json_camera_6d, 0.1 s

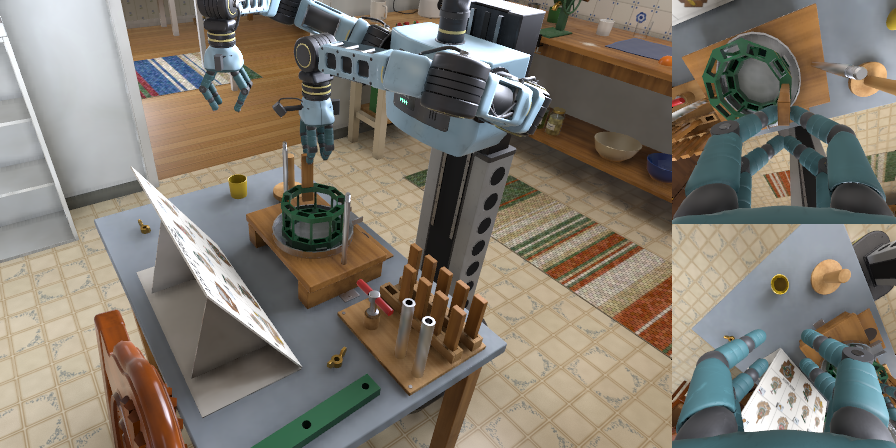R -256 -288 1132, -4 81 58, 100 6 -1, 36, tips 19 -26 131, 19 26 131, -19 26 131, -19 -26 131. L -43 -153 1057, -2 82 57, -28 -55 79, 6, tips 19 11 130, 19 -11 131, -19 -5 129, -19 6 129. Base. Camera 734, 4 -81 -59
{"right": {"position": [-0.256, -0.288, 1.132], "rotation": [0.043, -0.583, 0.811, 0.998, 0.057, -0.011], "gripper": 0.036, "thumb": [0.019, -0.026, 0.131], "index": [0.019, 0.026, 0.131], "middle": [-0.019, 0.026, 0.131], "ring": [-0.019, -0.026, 0.131]}, "left": {"position": [-0.043, -0.153, 1.057], "rotation": [-0.960, 0.140, -0.244, -0.281, -0.550, 0.787], "gripper": 0.006, "thumb": [0.019, 0.011, 0.130], "index": [0.019, -0.011, 0.131], "middle": [-0.019, -0.005, 0.129], "ring": [-0.019, 0.006, 0.129]}, "base": [0.000, 0.000, 0.000]}

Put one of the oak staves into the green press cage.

{"right": {"position": [-0.256, -0.288, 1.132], "rotation": [0.042, -0.583, 0.811, 0.998, 0.057, -0.011], "gripper": 0.037, "thumb": [0.019, -0.026, 0.131], "index": [0.019, 0.026, 0.131], "middle": [-0.019, 0.026, 0.131], "ring": [-0.019, -0.026, 0.131]}, "left": {"position": [-0.044, -0.128, 1.075], "rotation": [-0.960, 0.138, -0.245, -0.280, -0.552, 0.786], "gripper": 0.000, "thumb": [0.019, -0.002, 0.124], "index": [0.019, 0.010, 0.120], "middle": [-0.019, 0.009, 0.121], "ring": [-0.019, -0.008, 0.121]}, "base": [0.000, 0.000, 0.000]}
